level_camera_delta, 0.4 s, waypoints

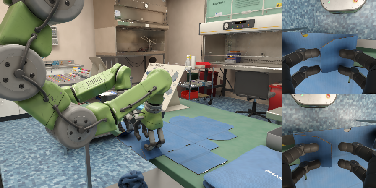R 14 351 750, -16 96 25, -51 -30 81, 33, tips 18 -25 131, 18 24 130, -18 24 130, -18 -25 130. L -52 353 861, 15 96 -25, -50 29 82, 32, tips 18 24 130, 18 -24 130, -18 -24 130, -18 26 131. Base. Camera 383, 0 21 98, 100 1 0

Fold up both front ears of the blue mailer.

R503510499500499500499t500500501i500500500m500500500r500500500 L498508498499497499501t500500500i500499500m500499500r500498499 B500500500
